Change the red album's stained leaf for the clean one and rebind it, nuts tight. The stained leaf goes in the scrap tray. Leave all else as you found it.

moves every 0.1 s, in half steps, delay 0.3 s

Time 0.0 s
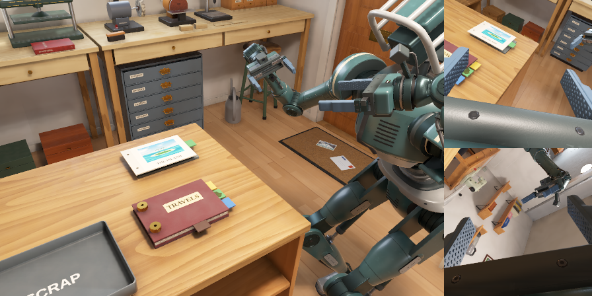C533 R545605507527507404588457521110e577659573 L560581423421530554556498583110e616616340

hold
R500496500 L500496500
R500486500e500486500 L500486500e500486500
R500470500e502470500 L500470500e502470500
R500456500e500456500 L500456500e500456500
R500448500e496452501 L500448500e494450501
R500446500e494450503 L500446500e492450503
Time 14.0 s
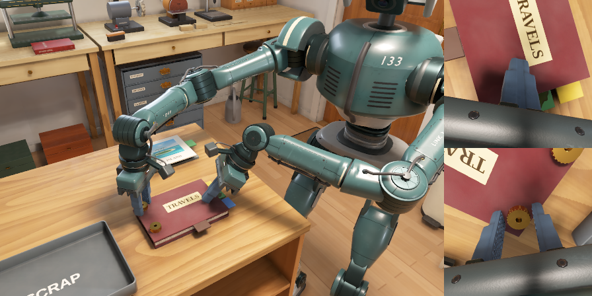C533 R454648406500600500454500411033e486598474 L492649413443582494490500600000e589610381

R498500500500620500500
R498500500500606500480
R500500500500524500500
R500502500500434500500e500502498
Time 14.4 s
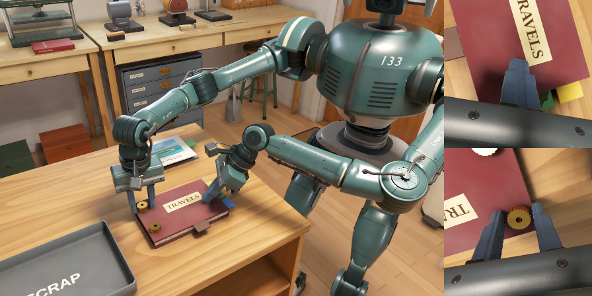C533 R454648406500600500402500480033e486600473 L492649413443582494490500600000e589610381

R500500498500388500500
R502500498500378500500
R502500500502378498500
R502500500502376498500
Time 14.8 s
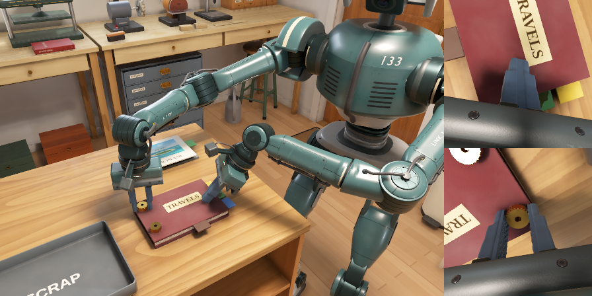C533 R453648406500600500409500458024e487600473 L492649413443582494490500600000e589610381

R502500500500378500500
R502500500500378500500
R502500500502378498500
R502500500502380498500
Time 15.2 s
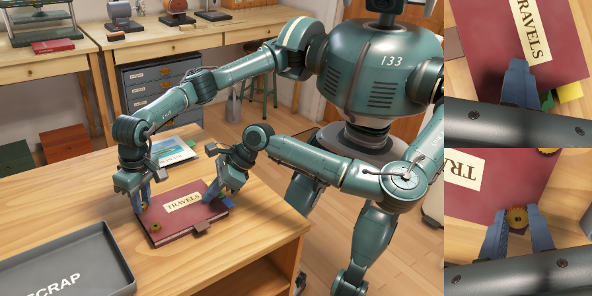C533 R453648406500600500487500401024e486598474 L492649413443582494490500600000e589610381

R502500500502378498500
R502500500502378500500
R502500500502378500500
R502500500502378500500
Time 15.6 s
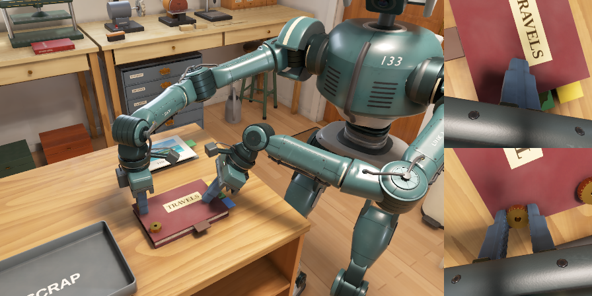C533 R453648406500600500568500427024e485596474 L492649413443582494490500600000e589610381

R500500500502378498500
R500502500502380498500
R500502500500380498500
R500500500500378498500
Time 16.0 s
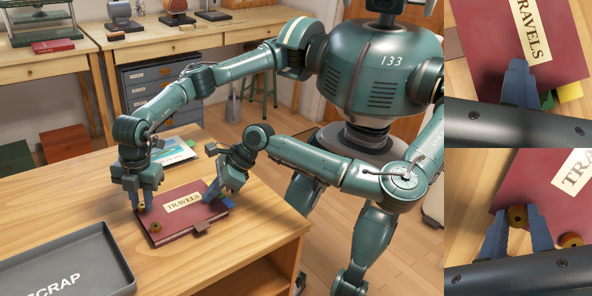C533 R453648406500600500600500495024e485595474 L492649413443582494490500600000e589610381

R500500500500378498500
R500502500502378498500
R500502500502378498500
R500502500502378498500
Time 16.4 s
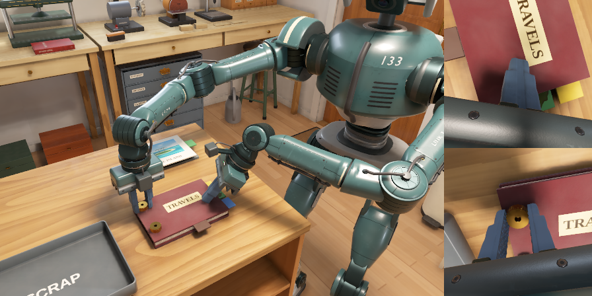C533 R454648406500600500568501574024e484593474 L492649413443582494490500600000e589610381

R500502500502378500500
R500502500502380500500
R500502500502378500500
R500502500502386498500
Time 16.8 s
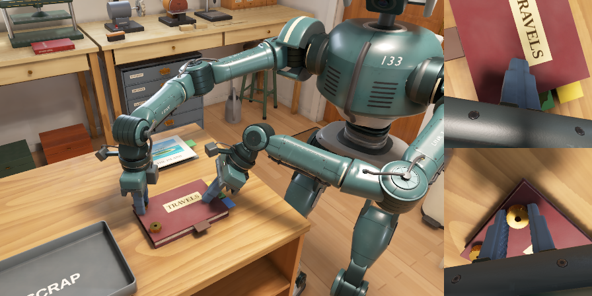C533 R454648406500600500485500599024e484592475 L492649413443582494490500600000e589610381

R500502500502428500500
R500502500502472500500
hold
hold
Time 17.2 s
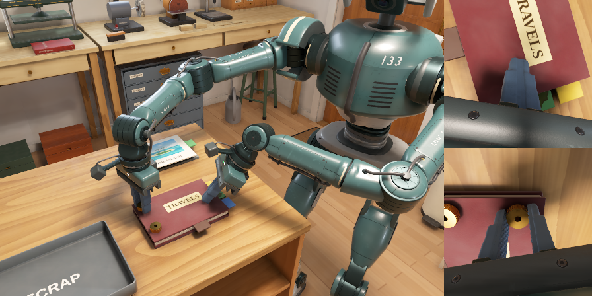C533 R454648406500600500421500562024e484591475 L492649413443582494490500600000e589610381

R500502500500550500510
R500502500500598500500e502512500
R500502500500620500500
R498500498500622502500
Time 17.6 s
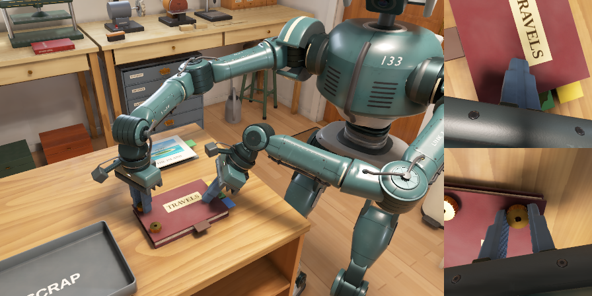C533 R454648406500600500429500571024e484591475 L492649413443582494490500600000e589610381

R498500500500622502500
R500500500500620500500
R500500500500620500500
R500500500500620500500
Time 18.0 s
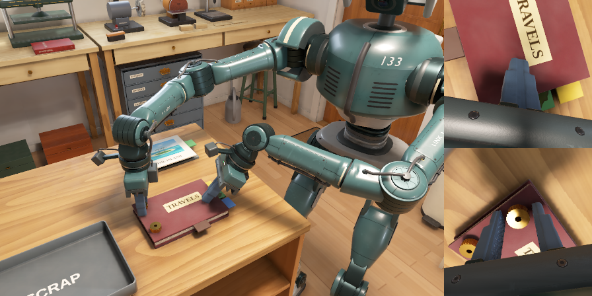C533 R454648406500600500509500600034e484593474 L492649413443582494490500600000e589610381

R498502500500622500500
R498502500500622502500
R500500498500620502500
R500500500500622502500
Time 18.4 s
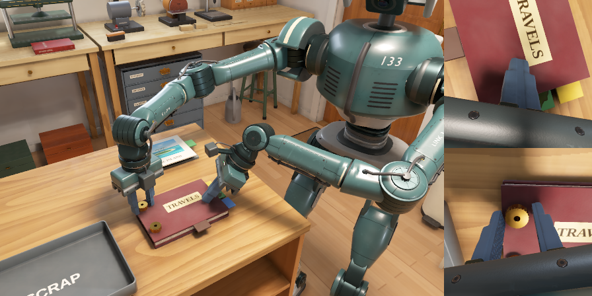C533 R454648406500600500583500556034e485594474 L492649413443582494490500600000e589610381

R498500500500622500500
R498502500498620500500
R500502500498620502500
R500502500500620502500
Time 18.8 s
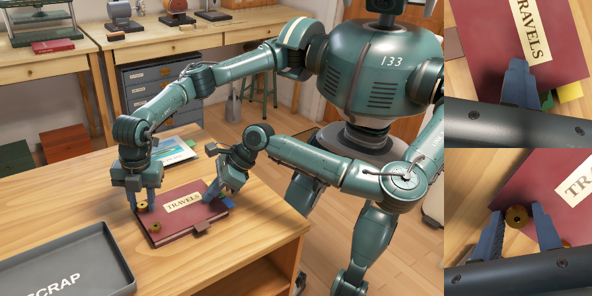C533 R454647406500600500596500471034e485595474 L492649413443582494490500600000e589610381

R500500498500622500500
R498500500500622500500
R498500500500622500500
R500502500500620500500
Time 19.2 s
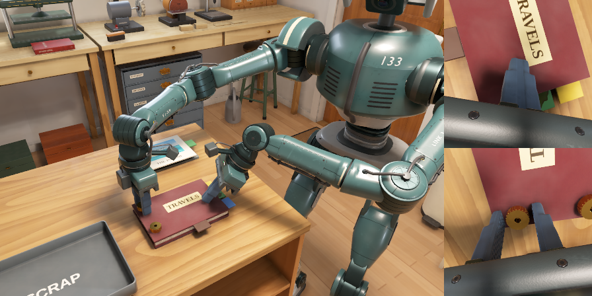C533 R454648406500600500529500404034e485596474 L492649413443582494490500600000e589610381

R500502500500622500500e506516497
R500500500500622500500
R500500498500620502500
R500502498500620502500
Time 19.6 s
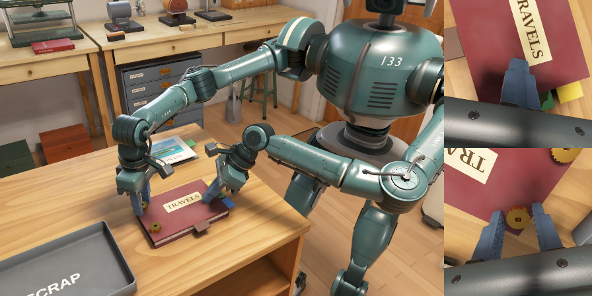C533 R454648406500600500444500417034e486598474 L492649413443582494490500600000e589610381

R500502498500622500500
R498500500500606500479
R498500500500524500500
R500502502500434500500
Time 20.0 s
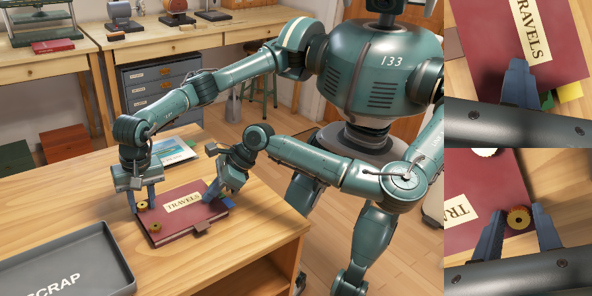C533 R454648406500600500401500490032e487600473 L492649413443582494490500600000e589610381

R500502500500388498500
R500502500502378498500
R500502500500378500500
R500502500500378500500
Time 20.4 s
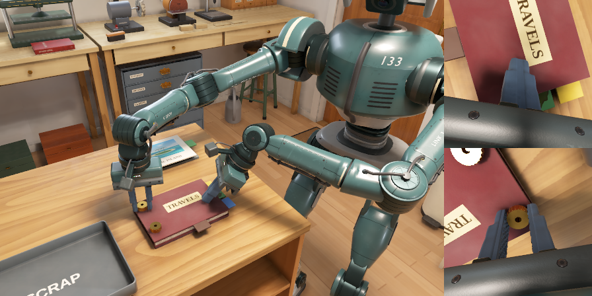C533 R454647406500600500415500448023e486600473 L492649413443582494490500600000e589610381

R500502500500378500500
R500502500502380498500
R500502500502380498500
R500502500500378500500
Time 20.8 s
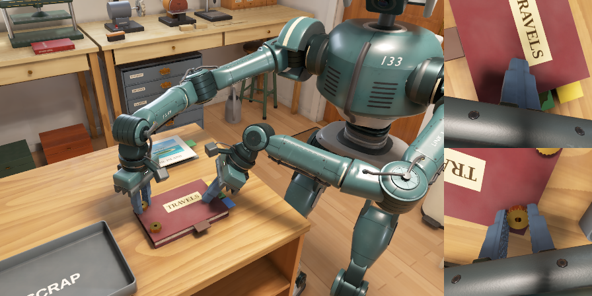C533 R454647406500600500476500403023e486598474 L492649413443582494490500600000e589610381

R500502500500378500500
R500502500502378500500
R500502498502378498500
R500502498502378498500
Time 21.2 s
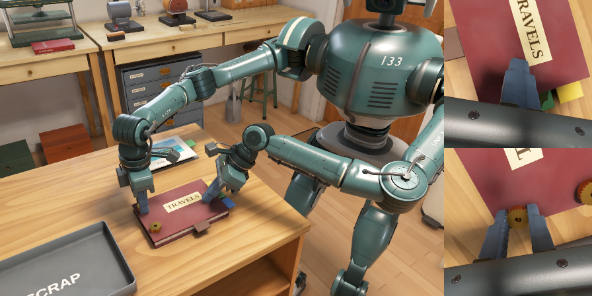C533 R454647406500600500559500419023e485596474 L492649413443582494490500600000e589610381

R500502498500378500500
R500502498500380498500
R500502498500380498500
R500502498500378498500
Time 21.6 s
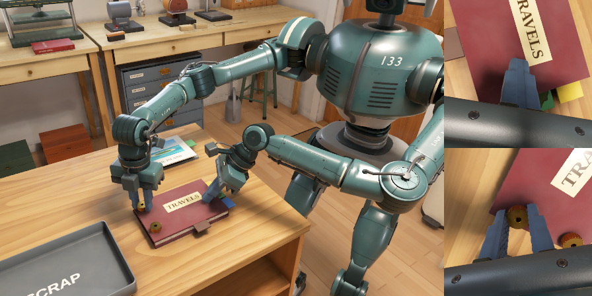C533 R454647406500600500600500495023e485594474 L492649413443582494490500600000e589610381

R502502498500378498500
R502502500500380498500
R502502500502378498500
R502502500502378498500
